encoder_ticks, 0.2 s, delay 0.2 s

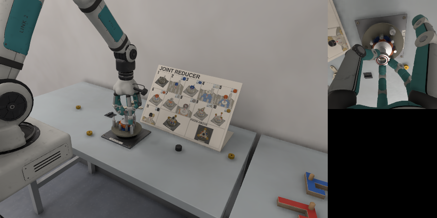R joints 2 20 118 1 41 -122, 521 -10 120, 1 0 -100, -50 87 0, 26, tips 0 -21 145, 89 -29 145, 12 17 146, -12 17 146, -89 -29 145. Torso joints 664. Base. Camera -175 -571 565, 79 43 -43, 50 -86 5
2066,2281,3390,2054,2514,663,26,0,-21,145,89,-29,145,12,17,146,-12,17,146,-89,-29,145,664,0,0,2048

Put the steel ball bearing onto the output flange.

2066,2289,3394,2054,2503,662,11,0,-4,136,89,-29,145,1,4,137,-1,2,136,-89,-29,145,664,0,0,2048
